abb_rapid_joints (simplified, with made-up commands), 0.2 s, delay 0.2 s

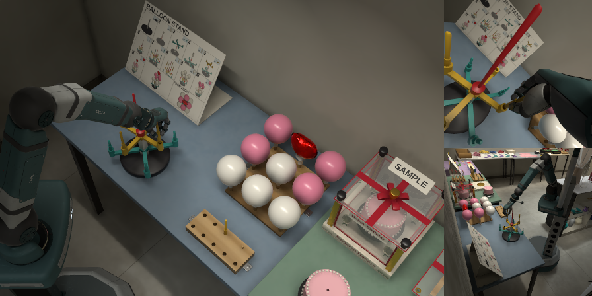R joints -50 23 119 2 -1, 381 411 213, 0 -3 -100, 62 78 -2, 4, tips 15 36 124, 21 56 125, 4 55 125. Torso joints 637. Base. Camera 574 -633 1597, 1 58 -82, 100 -1 1
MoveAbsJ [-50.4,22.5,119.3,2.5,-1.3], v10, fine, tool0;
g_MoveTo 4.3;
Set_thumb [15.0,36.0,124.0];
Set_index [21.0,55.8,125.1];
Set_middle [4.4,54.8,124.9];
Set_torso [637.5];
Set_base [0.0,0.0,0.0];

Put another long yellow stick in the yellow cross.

MoveAbsJ [-50.4,23.8,119.6,0.9,-1.4], v40, fine, tool0;
g_MoveTo 0.0;
Set_thumb [14.5,40.6,122.6];
Set_index [20.4,52.7,123.9];
Set_middle [4.5,52.6,123.8];
